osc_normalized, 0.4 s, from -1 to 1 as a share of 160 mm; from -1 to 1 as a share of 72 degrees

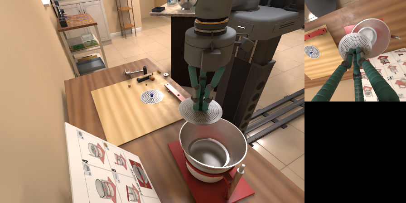R 527 321 224, -1 0 -100, -41 91 1, 13. Camera 785 587 533, -30 -71 -63, -89 44 -7

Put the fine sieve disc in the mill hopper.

[0.014, 0.383, -0.211, -0.003, 0.001, -0.013, 0.99]
